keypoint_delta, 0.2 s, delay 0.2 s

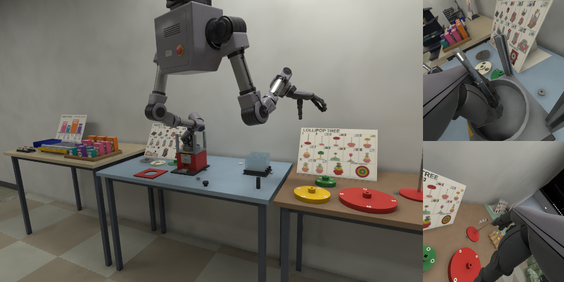R 498 130 1265, 29 92 -25, 95 -30 0, 96, tips 15 -12 123, 26 105 124, 5 106 125, -16 106 122, -40 102 103. L -152 360 1670, 20 96 18, 86 -8 -51, 4, tips 15 -34 124, 22 -60 125, 5 -45 63, -12 -43 55, -28 -41 50. Base. Camera 524, -1 20 98, 100 4 0

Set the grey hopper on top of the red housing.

R500500500t500500500 L499509501497500501505499497t506477491i498524489m500500500r500500500l500500500 B500500500
